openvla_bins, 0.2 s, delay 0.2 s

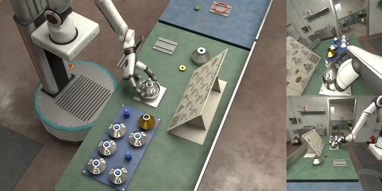R 26 -50 1958, 69 69 23, -54 69 -48, 55, tips 22 13 176, 21 117 178, 9 63 92, -14 60 82, -31 59 75. Base. Camera 1671, -2 -56 -83

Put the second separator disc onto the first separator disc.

127 127 127 128 128 128 107 128 125 128 127 131 128 128 128 128 128 128 128 128 128 128 128 128 128
